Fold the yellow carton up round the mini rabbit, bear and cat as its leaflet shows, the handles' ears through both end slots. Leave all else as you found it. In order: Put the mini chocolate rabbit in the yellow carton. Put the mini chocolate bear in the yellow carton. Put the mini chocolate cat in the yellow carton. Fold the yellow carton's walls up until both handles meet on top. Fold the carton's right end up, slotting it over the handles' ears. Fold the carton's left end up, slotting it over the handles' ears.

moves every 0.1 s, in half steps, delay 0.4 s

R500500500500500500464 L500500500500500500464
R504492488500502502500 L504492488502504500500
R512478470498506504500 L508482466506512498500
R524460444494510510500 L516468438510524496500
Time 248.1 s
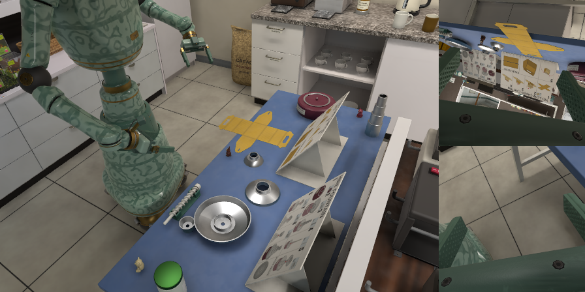C539 R439680483561556556567503425110e352607475 L468663605531559425588511546110e391603675

R534444420492516514500 L522454414516534496500
R540434406492518516500 L526446400518540494500e602520464
R540430402492518516500 L528442396520542494500e612518446
R540430402492520516500 L528440394520544494500e622510432
R540430402492520516500 L530440396520544494500e626498420
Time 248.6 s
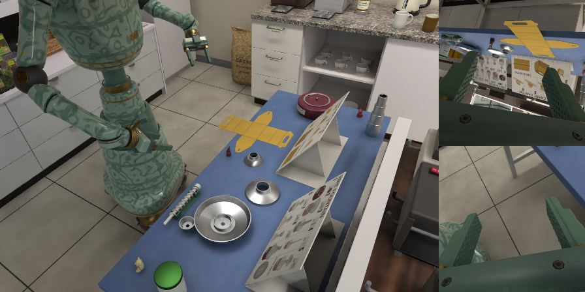C539 R442674474561560551562504422074e352604470 L471658595523562425593508535074e398604674

R540430400492520516500 L530442396518542494500e624488408
R538428400492520516500 L530440396518542494500e620476396
R538428400490518516500 L528440398520542494500e612462386
R538428400490518516500 L530440398520542494500
R538430400492520516500 L530440400518542494500
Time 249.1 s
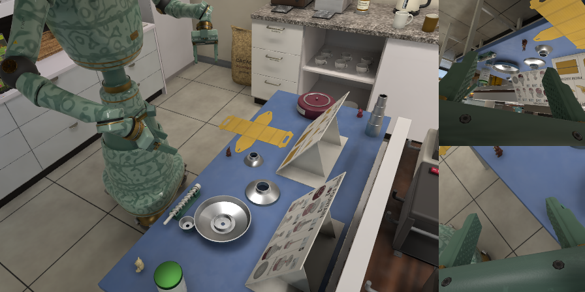C539 R453656448558573536547506412074e357590454 L479643567499575433600499497074e428607659

R538430402492520518500 L530440402518542494500
R536430402490520518500 L526448418516534494500
R536432406490518516500 L518464440510524494500
R530442424492516514500 L510480468506514496500
R522456446494512510500 L504490488
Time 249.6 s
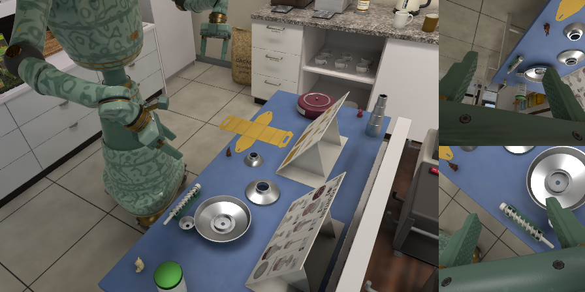C539 R465635418550585518528504404074e376577444 L488627537478586454590499456074e461591621

R512476468496506506500
R506490488
hold
hold
hold
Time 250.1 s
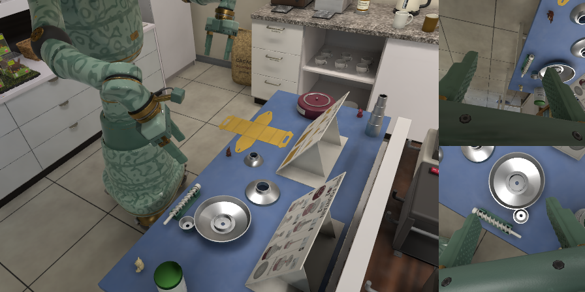C539 R472622400542590507515501401074e393569444 L491622529475589463583500445074e464582608

hold
hold
hold
R498498502
hold
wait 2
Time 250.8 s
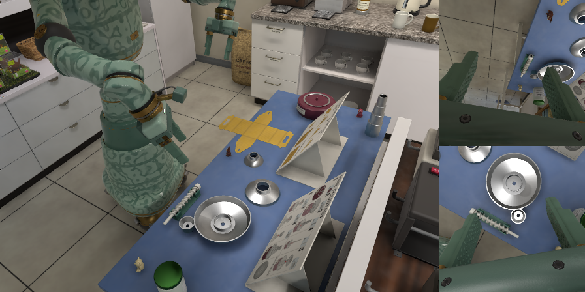C539 R473622400542591507515500401074e396567444 L491622529475589462584500445074e464582608

B501500498
B504501492
B509502485
B513503477
L502500500 B517503470
B520504465
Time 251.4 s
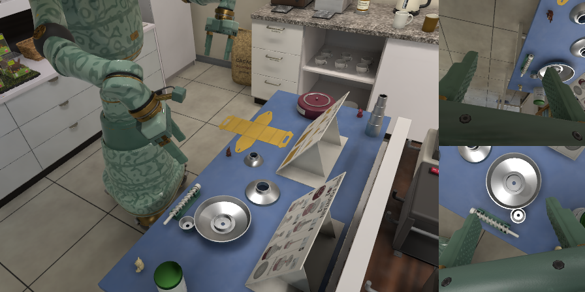C539 R471622399542591506514500401074e395568444 L491622528475589462583500444074e465582607

B523505461
B524505458
B525505456
B525504457
B524504458
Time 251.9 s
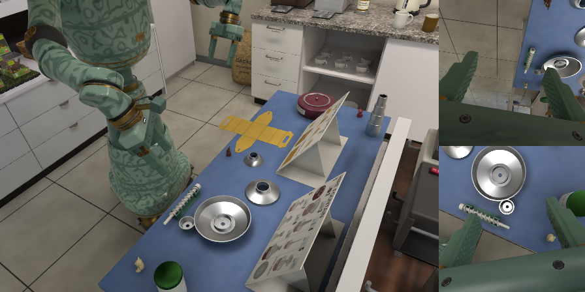C539 R460622388542591502503500400074e390568442 L495622514471589466576500435074e478582596

B522504461
B520504465
B517504471
B513503477
B509502485
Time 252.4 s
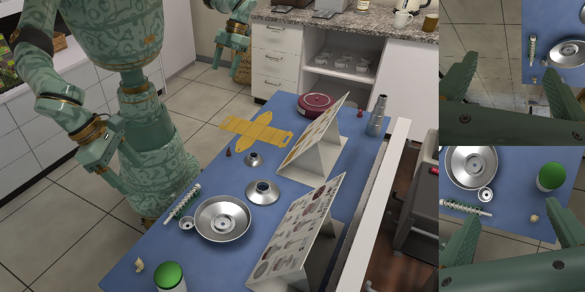C539 R443622375542591495487501401074e382568439 L497622494466589471565500424074e493582578

B504501493
hold
hold
hold
hold
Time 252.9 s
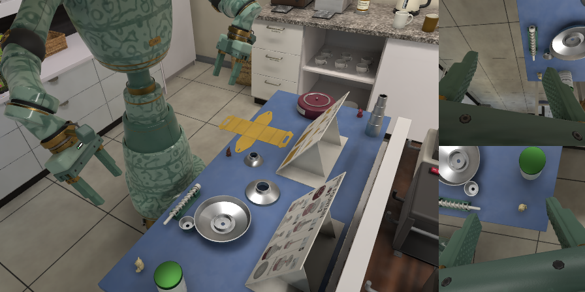C539 R435622370542591492480501402074e378568439 L497622485464589473559500420074e499582569

hold
R500502502 L500502502
R500510502e500514500 L500510502e506508502
R500520500e500526500 L500520500e510518502
R500530500e498538498 L500530500e512528502
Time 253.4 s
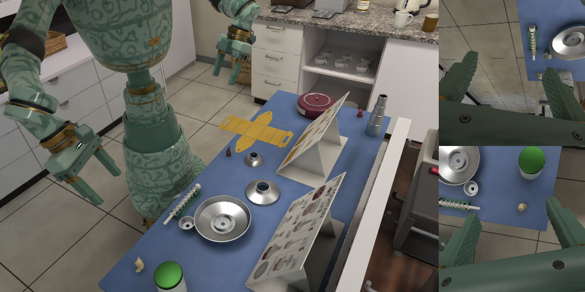C539 R435622370541591492480500402074e378568439 L497622485464589473559500420074e500582569

R500538500e498544498 L500538500e514534502
R498546500e498548498 L500546502e512540502
R498550500e500548498 L500550500e512542502
R500544500e498546498 L500544500e512542502
R500540500e496544496 L500540500e512542500
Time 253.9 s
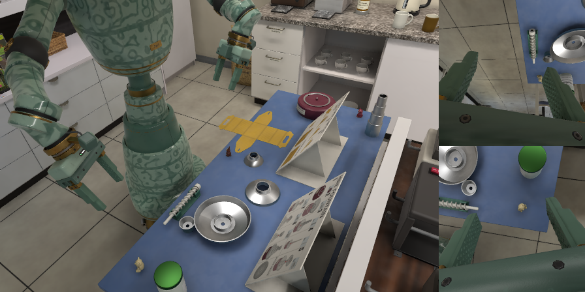C539 R435627371541591492480501402074e378572439 L497627485464589473559500420074e501585569

R500538502e494544496 L500538502e512540500
R500538502e494544496 L498538502e514540502
R500538502e496544496 L498538500e514540500
R500538500e496542496 L500538500e514540500
R500536500500500500500e494540494 L500538500500500502500e514540500
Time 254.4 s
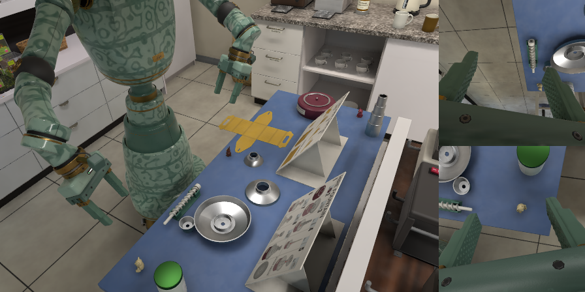C539 R435641370541591492480500402074e377588438 L497641485464589473559500420074e505599570

R498536502e492542494 L500538502e514542500
R500538502e494542494 L500538502e516542500
R500542500e494542494 L500540502e516540500
R498540500e494542494 L500540500e516540500
R498536502e494542494 L500538500e516540500
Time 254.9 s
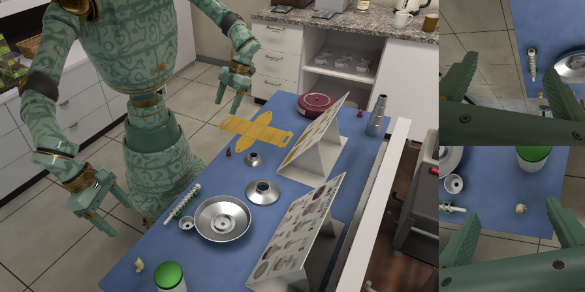C539 R435650370541591492480500402074e376597437 L497650485463589473559501420074e508607570

R500536502e494540494 L500536502e516540500
R500536500e494538494 L500534502e516540500
R500538500e494538494 L498538500e516540498
R500538500e494538494 L498540500e518538498
R500538502e492538494 L500540502e518538500
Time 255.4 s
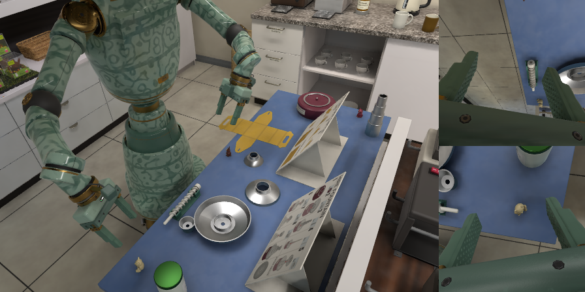C539 R435662371541591492480501402074e374610436 L497662485463589473560501420074e513620571

R500536502500500500500e492536494 L500536502e518538500
R500534502e492534494 L500536500e518538498
R498534500e492534492 L500536500e520536498
R498538500e492534492 L500538502e522536498
R500538500e490534492 L500538502e524536498
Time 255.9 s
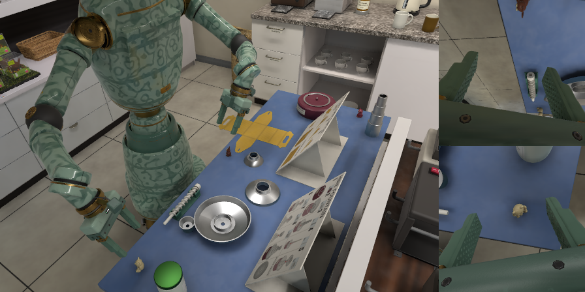C539 R435672371541591492480501402074e372618435 L497672485463589473559501420074e516629571

R500534500e488530492 L500534500e526534496
R500526502e486524492 L498526500500500498500e528528496
R500514502e490514494 L498514502e522514498
Re494504498 Le514498500
hold
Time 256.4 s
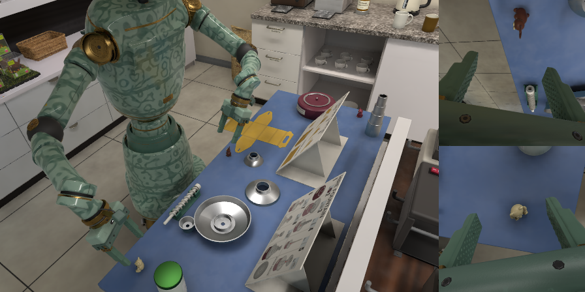C539 R435683370541591492480501402074e369629433 L497683485463589473559501420074e523641571

hold
hold
hold
R500516498498500498474 L502516498500500500466
R500534494498500498468 L504534496500500500460
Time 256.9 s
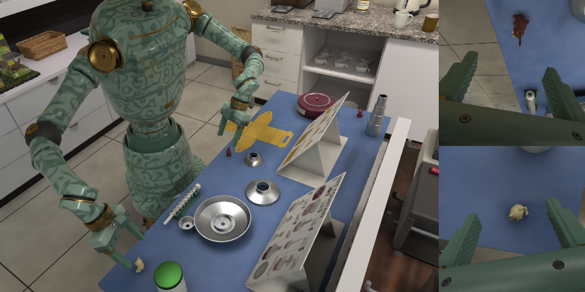C539 R435684371541591492480501402074e367631432 L497684485464589473560500420074e527642571

R500552496 L502552496
R500560498 L500560498
R498554500 L500554500
R498544500498500500492 L500544500498500500492
R498532500 L500532500
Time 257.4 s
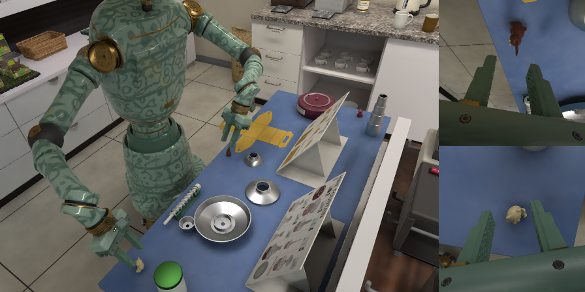C539 R435691370542590492480500402042e369634432 L498691484464589473559500420034e525645570

R500522502 L500522500
R500512502 L500512502
hold
R500500500
hold
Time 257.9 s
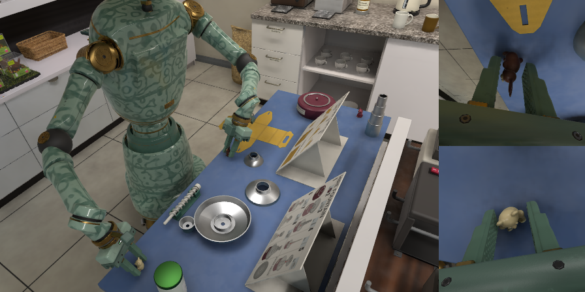C539 R435702370542590491480500402034e372639434 L498702484463589473559500419026e521650571

R500500500500500500497 L500498500500500500497
hold
L500500500500500500497
L498500500500500500497
hold
R500500500500500500497 L500500500500500500497
hold
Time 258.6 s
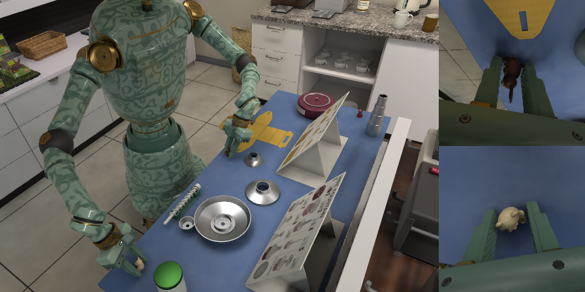C539 R435702370542590491480500402034e373639434 L498702484463589473559500419023e521650571

R500500500500500500497
hold
hold
R500500502500500500497
hold
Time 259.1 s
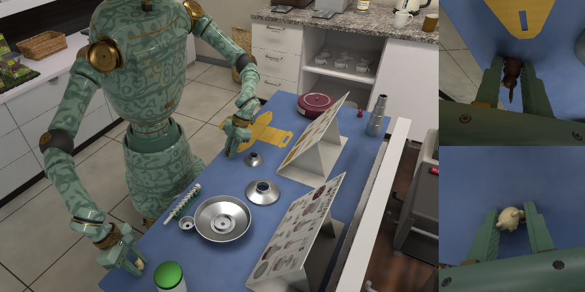C539 R435702370542590491480500402028e373639434 L498702484463589473559500420022e521650571

hold
R498500500
hold
R498496500 L498496502
R500478500 L498478502
R500452502 L500454500
R500428504 L502432502
R504418510500496500500 L502418508500502500500
R518428528500486500500 L510424528500506500500
R534448550500476500500 L520440550500510500500
R550470578500464500500 L534460574502516500500
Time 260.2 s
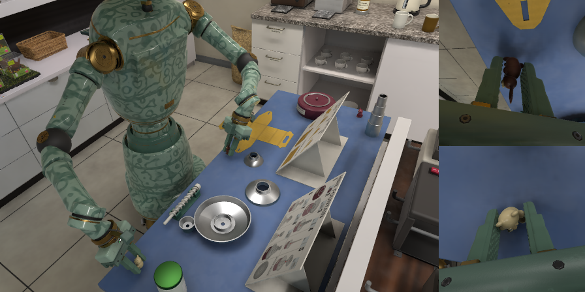C539 R435698370542590491480500402028e371637433 L498698484463589473559500420022e523648571

R562486598500456500500 L540476588502518500500
R568496608500452500500 L534486578500516502500
R570496608500450500500 L524492556500512502500e510498546
R568496608502450500500 L512496528
R568496608502450500500
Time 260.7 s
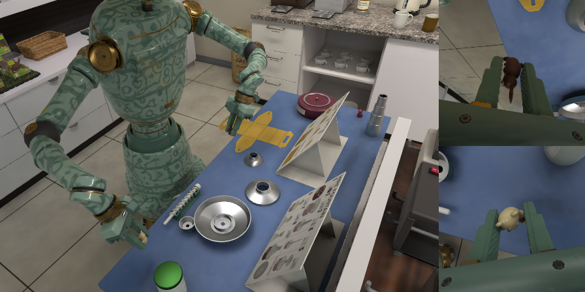C539 R442682380543590498497499400028e366630432 L502681494462589475554499416022e531639579

R568496606500450500500
R568494606500450500500e562532500 L498500502
R566494608502450500500e572532502
R566496608502450500500e576528504
R564496606500450500500e580524506
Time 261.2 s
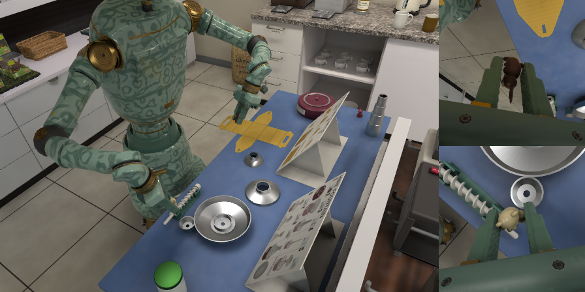C539 R459681409539591516541499409028e373635432 L507679506460589478547500412022e534638589

R564494606500450500500e586520510
R564494604500452500500e592516516
R564494604500452500500e596512520
R562494602500452500500e596506526
R556496594500456500500e592502530
